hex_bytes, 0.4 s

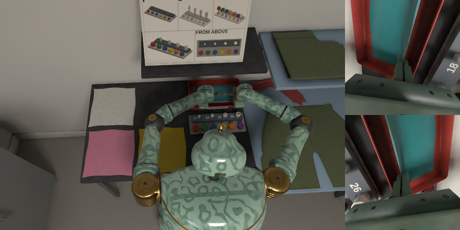R 355 1165 700, -1 94 35, -5 -35 94, 2. L 165 1165 690, -1 94 34, 5 34 -94, 2. Base. Camera 1197, 0 89 46, 100 0 0

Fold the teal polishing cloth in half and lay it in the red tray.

7FE7E28118FB80F804FFF80081E8127118017FFFFF800800800
